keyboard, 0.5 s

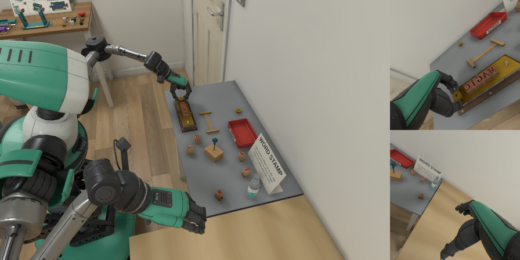R -54 539 242, 0 100 0, 100 0 10, 96, tips 15 -12 123, 21 106 124, 4 106 125, -13 107 122, -28 104 102. L -76 720 905, -1 100 -1, -98 -1 -20, 23, tips 15 -28 124, 24 -66 125, 6 -66 125, -10 -41 60, -21 -40 54. Camera 765, -1 72 69, 100 1 0

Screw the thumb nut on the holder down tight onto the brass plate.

L> w1 q45 x16 thumb 0 -5 0 index -1 4 0 middle 0 3 0 ring 1 1 6 little 0 1 5
